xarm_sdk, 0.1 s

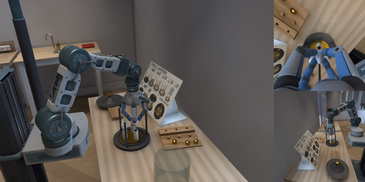R 419 29 155, 0 0 -100, -99 17 0, 25, tips 0 -21 157, 23 0 157, 0 23 157, -21 0 158. Base. Camera 308 -974 785, 12 90 -43, 99 -15 -5
arm.set_servo_cartesian([418.9, 28.9, 154.8, -180.0, -0.2, -99.9])
arm.set_gripper_position(133)
arm.move_thumb(0.0, -21.1, 157.1)
arm.move_index(23.3, 0.0, 157.0)
arm.move_middle(0.0, 23.1, 156.7)
arm.move_ring(-20.9, 0.0, 157.5)
base.move(0.0, 0.0, 0.0)

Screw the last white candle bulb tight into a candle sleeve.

arm.set_servo_cartesian([419.9, 29.1, 151.7, -180.0, -0.2, -96.9])
arm.set_gripper_position(54)
arm.move_thumb(0.0, -16.0, 155.0)
arm.move_index(15.1, 0.0, 153.8)
arm.move_middle(0.0, 15.9, 153.6)
arm.move_ring(-12.6, 0.0, 154.2)
